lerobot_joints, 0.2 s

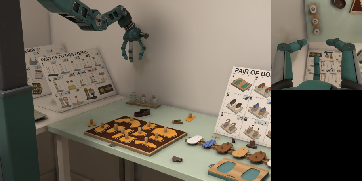R joints -13 59 42 -27 -71 -136, 701 100 1009, 0 0 -100, -88 48 0, 64, tips 0 -40 153, 35 20 152, -35 20 152. Torso joints 738. Base. Camera -736 -1102 1349, 74 61 -27, 63 -77 -1
{"j1.pos": -13.5, "j2.pos": 58.9, "j3.pos": 41.7, "j4.pos": -27.2, "j5.pos": -70.6, "j6.pos": -135.5, "grip.pos": 43, "thumb_x.pos": 0.0, "thumb_y.pos": -40.2, "thumb_z.pos": 152.7, "index_x.pos": 34.7, "index_y.pos": 20.0, "index_z.pos": 152.2, "middle_x.pos": -34.7, "middle_y.pos": 20.0, "middle_z.pos": 152.2, "t1.pos": 738.0, "forward.pos": 0.0, "left.pos": 0.0, "turn_left.pos": 0.0}

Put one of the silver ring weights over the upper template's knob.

{"j1.pos": -13.5, "j2.pos": 58.9, "j3.pos": 42.2, "j4.pos": -27.1, "j5.pos": -71.1, "j6.pos": -135.7, "grip.pos": 43, "thumb_x.pos": 0.0, "thumb_y.pos": -40.6, "thumb_z.pos": 152.4, "index_x.pos": 34.5, "index_y.pos": 20.4, "index_z.pos": 152.1, "middle_x.pos": -34.6, "middle_y.pos": 20.5, "middle_z.pos": 152.2, "t1.pos": 716.2, "forward.pos": -0.1, "left.pos": 0.0, "turn_left.pos": 0.0}
